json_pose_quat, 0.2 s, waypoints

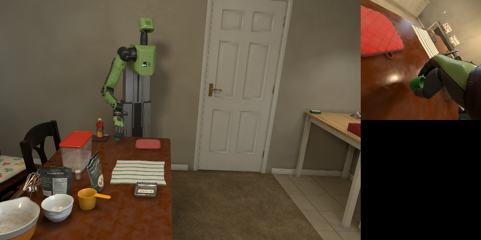R 406 -325 67, 5 -27 -96, 100 1 5, 33, tips 14 22 124, 21 70 125, 4 71 125, -12 66 122. Base. Camera 2306 -872 773, -84 47 -28, 47 88 6
{"arm": {"position": [0.406, -0.325, 0.067], "rotation": [0.113, 0.701, 0.700, -0.077], "gripper": 0.033, "thumb": [0.014, 0.022, 0.124], "index": [0.021, 0.070, 0.125], "middle": [0.004, 0.071, 0.125], "ring": [-0.012, 0.066, 0.122]}, "base": [0.000, 0.000, 0.000]}

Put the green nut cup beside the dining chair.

{"arm": {"position": [0.404, -0.323, 0.030], "rotation": [0.114, 0.695, 0.706, -0.076], "gripper": 0.019, "thumb": [0.016, 0.038, 0.120], "index": [0.020, 0.060, 0.122], "middle": [0.004, 0.066, 0.124]}}
